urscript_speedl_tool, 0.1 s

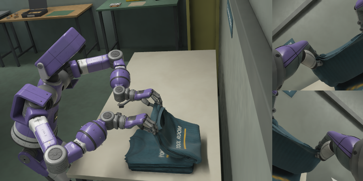R -19 818 1047, 71 69 -14, 68 -72 -13, 1, tips 9 36 123, 22 49 125, 4 54 129, -13 47 122. L 17 817 1245, 70 69 -16, -67 72 16, 1, tips 21 -36 125, 21 -53 127, 4 -50 127, -12 -47 122. Base. Camera 1858, -6 50 87, 99 13 0

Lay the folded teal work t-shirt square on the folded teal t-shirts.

speedl(in_tool([-0.004, -0.102, 0.002, 0.00, 0.00, 0.00]), a=5) # right
rq_move(254) # right
set_thumb([0.000, 0.000, 0.000]) # right
set_index([0.000, 0.000, 0.000]) # right
set_middle([0.000, 0.000, 0.000]) # right
set_ring([0.000, 0.000, 0.000]) # right
speedl(in_tool([0.005, 0.108, -0.007, 0.07, 0.06, -0.05]), a=5) # left
rq_move(255) # left
set_thumb([0.000, 0.000, 0.000]) # left
set_index([0.000, 0.000, 0.000]) # left
set_middle([0.000, 0.000, 0.000]) # left
set_ring([0.000, 0.000, 0.000]) # left
set_base([0.000, 0.000, 0.00])
